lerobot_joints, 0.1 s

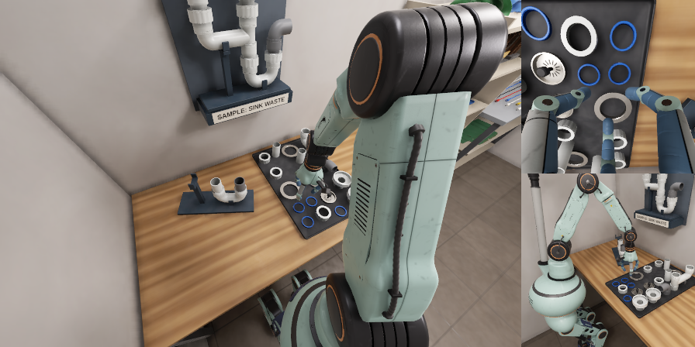R joints 27 18 125 10 30 -93, 325 -176 91, 0 1 -100, 54 84 1, 58, tips 0 -37 147, 32 19 147, -32 19 146. Torso joints 246. Base. Camera 41 174 708, 56 -30 -78, -47 -88 0
{"j1.pos": 27.2, "j2.pos": 18.4, "j3.pos": 124.7, "j4.pos": 9.9, "j5.pos": 29.6, "j6.pos": -92.8, "grip.pos": 41, "thumb_x.pos": 0.0, "thumb_y.pos": -36.8, "thumb_z.pos": 146.9, "index_x.pos": 31.9, "index_y.pos": 18.7, "index_z.pos": 146.6, "middle_x.pos": -31.9, "middle_y.pos": 18.5, "middle_z.pos": 146.3, "t1.pos": 246.0, "forward.pos": 0.0, "left.pos": 0.0, "turn_left.pos": 0.0}

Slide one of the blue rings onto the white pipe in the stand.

{"j1.pos": 31.5, "j2.pos": 21.7, "j3.pos": 124.9, "j4.pos": 11.2, "j5.pos": 26.4, "j6.pos": -102.7, "grip.pos": 40, "thumb_x.pos": 0.0, "thumb_y.pos": -36.7, "thumb_z.pos": 146.9, "index_x.pos": 32.1, "index_y.pos": 18.6, "index_z.pos": 146.5, "middle_x.pos": -31.7, "middle_y.pos": 18.5, "middle_z.pos": 146.3, "t1.pos": 246.0, "forward.pos": -0.2, "left.pos": 0.0, "turn_left.pos": 0.0}
